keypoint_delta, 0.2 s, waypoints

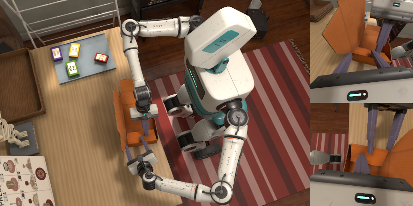R 10 1521 413, 9 88 -47, -98 0 -20, 0. L -46 1510 360, -28 57 77, 87 -20 46, 76. Base. Camera 1588, 3 93 35, 100 -4 0

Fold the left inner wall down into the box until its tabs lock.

R500507501504500502495500500 L501482489496503497503501501
